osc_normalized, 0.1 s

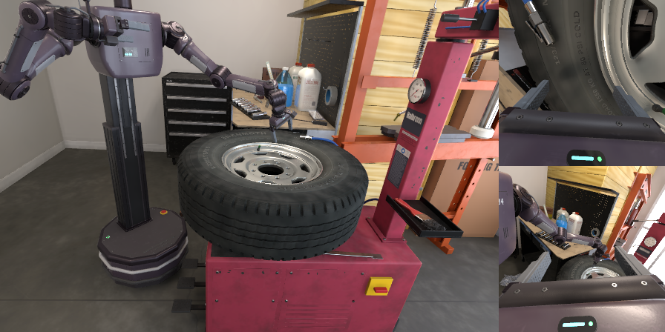R 377 -119 1376, 0 100 -7, 94 2 34, 110. L 598 506 948, -1 41 -91, -11 -91 -40, 110. Camera 1366 -640 1398, -59 69 -43, 74 67 6

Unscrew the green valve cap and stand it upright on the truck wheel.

[-0.001, -0.002, 0.000, 0.000, 0.000, 0.000, -1.00, 0.002, -0.109, -0.016, -0.020, 0.047, 0.099, -1.00]
